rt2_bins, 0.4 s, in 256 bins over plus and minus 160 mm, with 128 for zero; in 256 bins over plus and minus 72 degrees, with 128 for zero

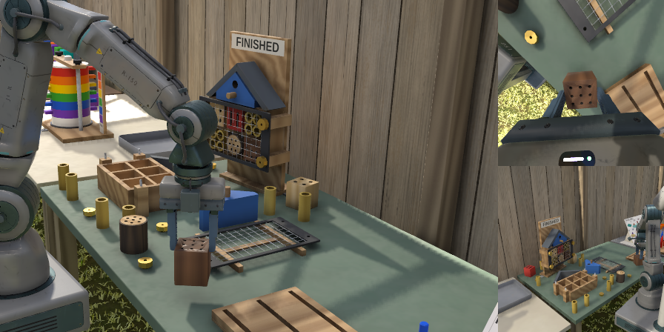R 296 -313 113, 0 0 -100, 78 -63 1, 59. Base. Camera -269 -1219 597, 58 76 -30, 80 -60 3

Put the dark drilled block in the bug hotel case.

0 142 176 155 128 128 136 141 128 128 128
